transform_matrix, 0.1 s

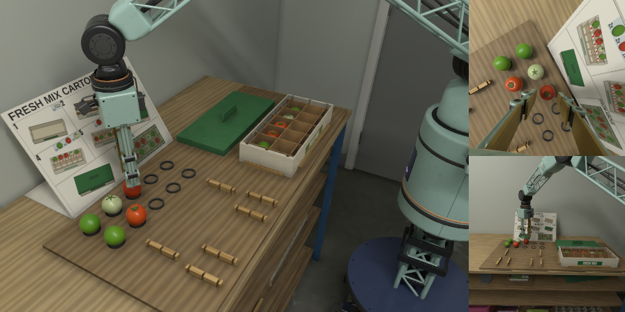R 771 629 96, 0 0 -100, 80 -60 0, 58. Base. Camera 161 1184 695, 39 -72 -58, -88 -48 1
matrix: 0.600 0.800 -0.001 0.771 0.800 -0.600 0.002 0.629 0.001 -0.002 -1.000 0.096; gripper: 0.058
base: 0.000 0.000 0.000

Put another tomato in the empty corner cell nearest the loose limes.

matrix: 0.589 0.808 -0.001 0.772 0.808 -0.589 0.002 0.630 0.001 -0.002 -1.000 0.090
